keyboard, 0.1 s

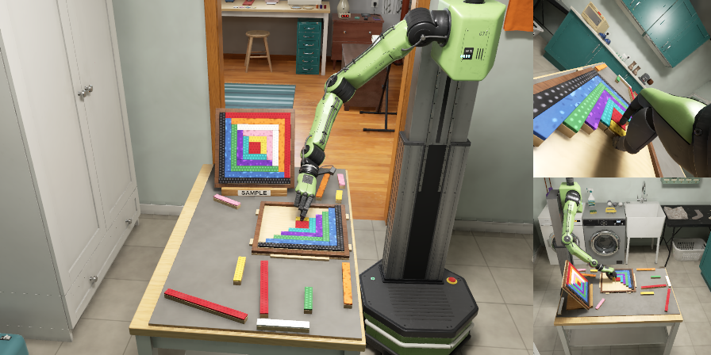R 122 904 1423, -24 92 -32, -9 -35 -93, 14, tips 15 27 124, 15 68 125, 7 44 64, -10 42 57. Base. Camera 946, 0 47 88, 100 0 0

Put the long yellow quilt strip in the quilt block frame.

> r7 z2 middle 0 0 1 ring 0 0 2
